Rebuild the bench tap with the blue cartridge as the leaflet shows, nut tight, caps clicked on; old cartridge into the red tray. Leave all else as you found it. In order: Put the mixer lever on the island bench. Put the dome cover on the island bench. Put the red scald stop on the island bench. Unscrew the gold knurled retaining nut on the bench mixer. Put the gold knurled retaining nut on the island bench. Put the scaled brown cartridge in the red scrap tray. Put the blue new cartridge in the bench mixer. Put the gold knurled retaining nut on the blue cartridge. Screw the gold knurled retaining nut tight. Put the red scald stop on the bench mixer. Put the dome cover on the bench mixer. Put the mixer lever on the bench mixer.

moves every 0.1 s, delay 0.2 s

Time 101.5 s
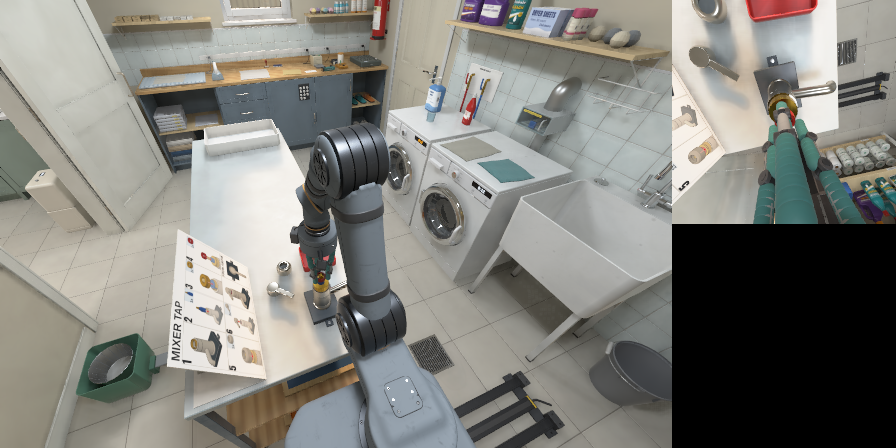C543 R487666368500600500563500578030e504549332

R500507500
R500508500
R500506500
R500504500
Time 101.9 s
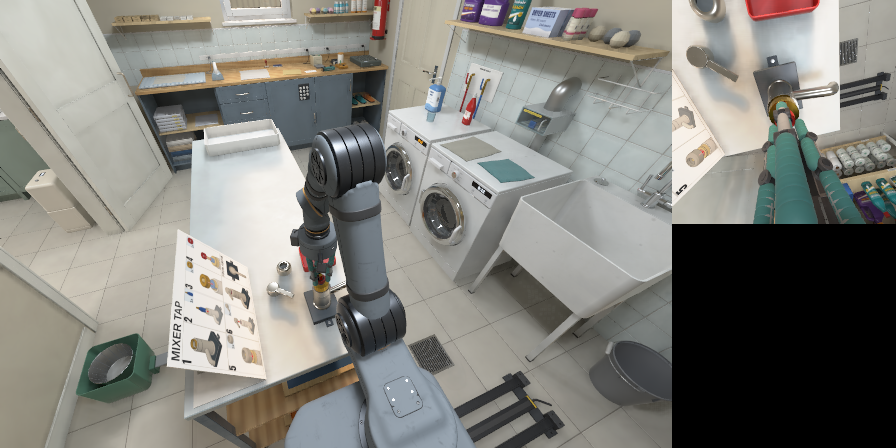C543 R487669368500600500562500578030e503550334

hold
hold
hold
R500500500500500500516
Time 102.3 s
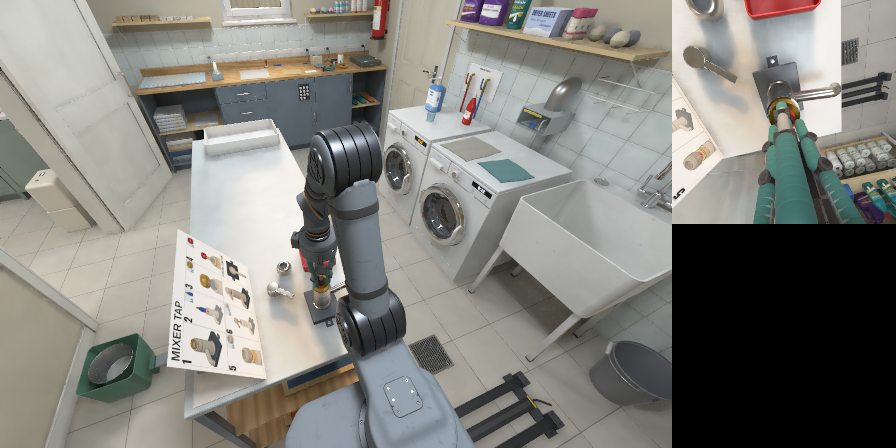C543 R487671368500600500563500578030e503551335

hold
hold
hold
hold
hold
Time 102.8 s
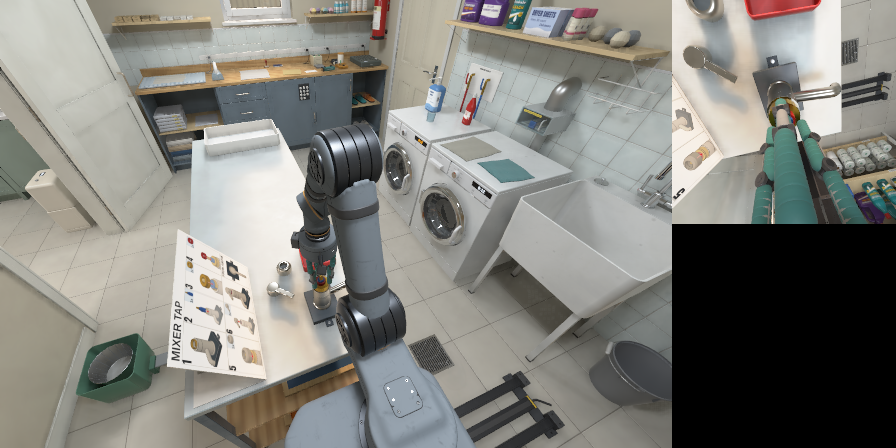C543 R487671368500600500563500578043e503551335

R500495500
R500486500
R499477501500500500528
R498471502
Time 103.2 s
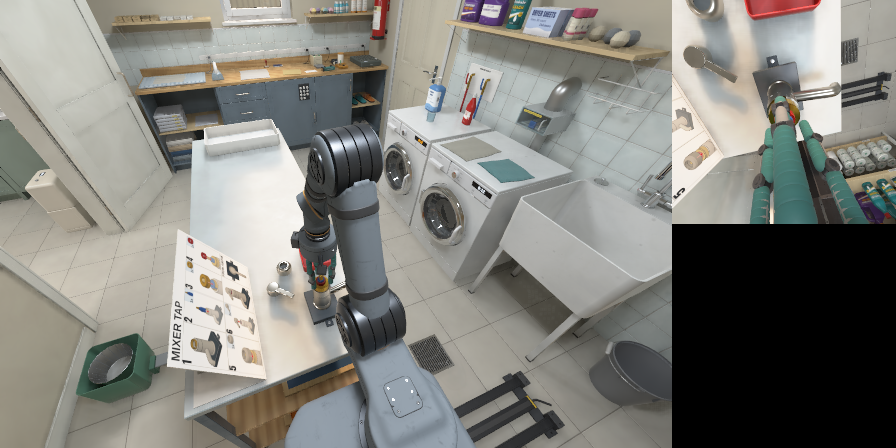C543 R487670368500600500563500578046e503550335

R492477507500501500500
R483489516500502500500
R475503525499502500500
R469515530499502500500
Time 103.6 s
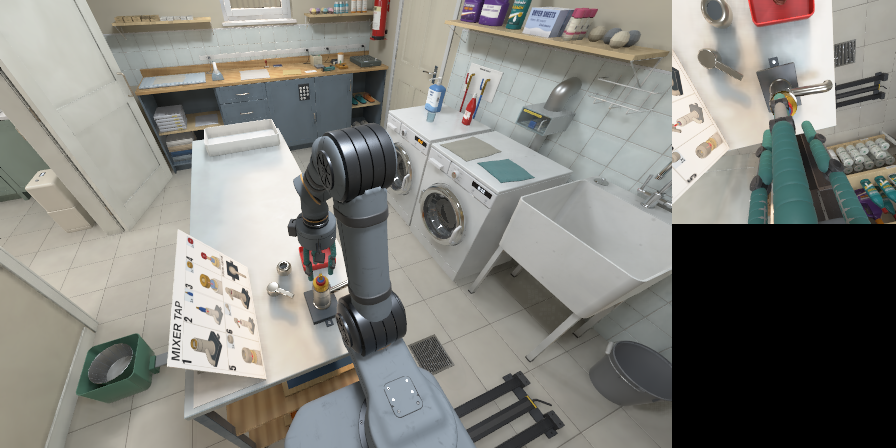C543 R485659369500600500563500578058e505548329

R468522532500503500500
R469525531501503500500
R469527530501502501500
R470529530502502501500
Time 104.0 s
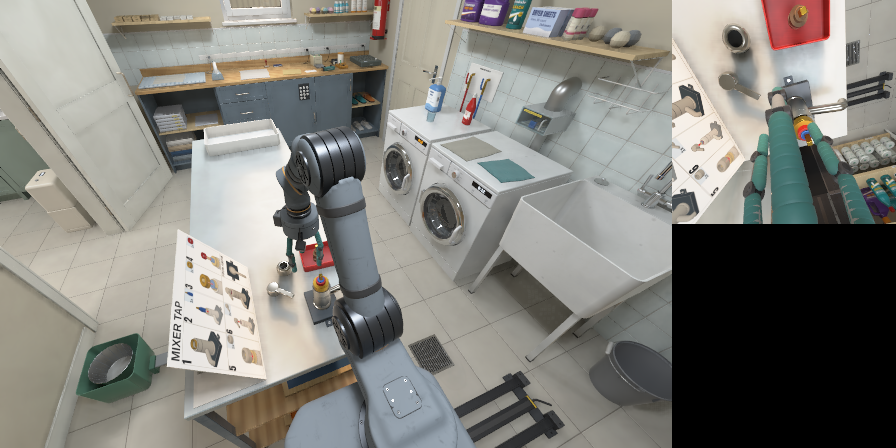C543 R473664381501600499566501575074e496555341

R471531529502502501500
R472532527501503501500
R474533525501503501500
R477534524502502501500
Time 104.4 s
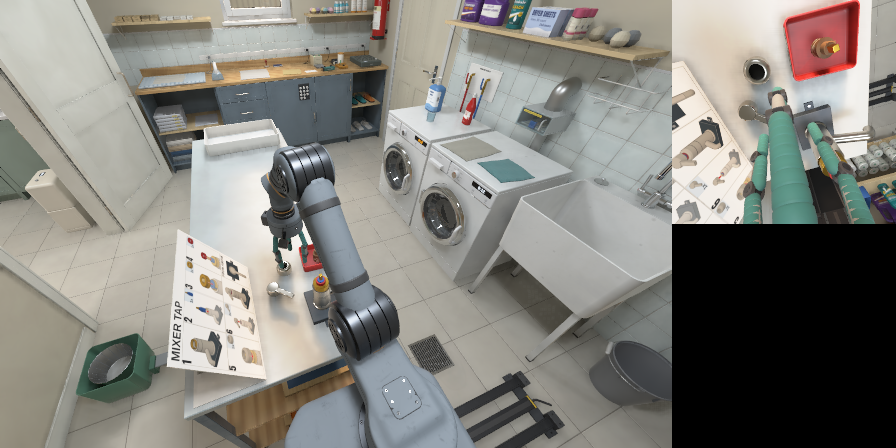C543 R459677394501600499569500573074e484569354

R482531518502502501500
R490525511501502501500
R496516505
R499507502
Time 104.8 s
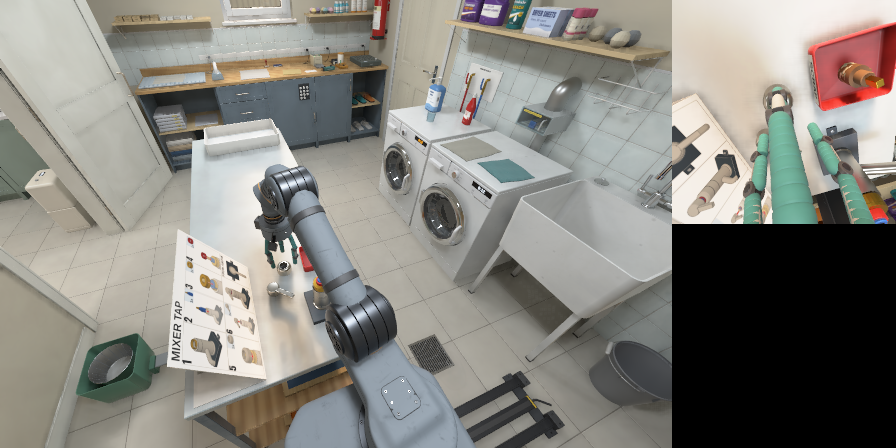C543 R449691403501600499571500570074e476585362

hold
hold
hold
hold
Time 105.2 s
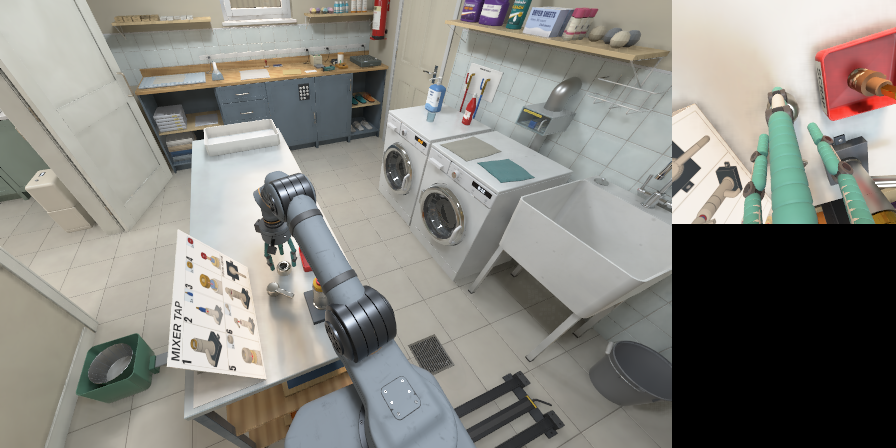C543 R448696404500600499572500569074e475589364

R500511500
R499522501
R499525501
R500520501
